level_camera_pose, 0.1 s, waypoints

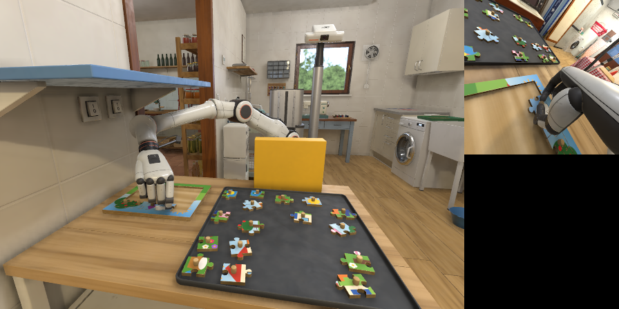R -222 363 682, 3 100 -5, 46 -6 -89, 0, tips 25 50 155, 26 81 157, 9 64 89, -14 61 80, -31 59 72. Base. Camera 377, 0 26 97, 100 1 0
R444591420503600495546494411000t500500500i500500500m500500500r500500500l500500500 B500500500

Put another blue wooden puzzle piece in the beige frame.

R444590421503600495546494411003t500498499i500502499m500499500l501500500
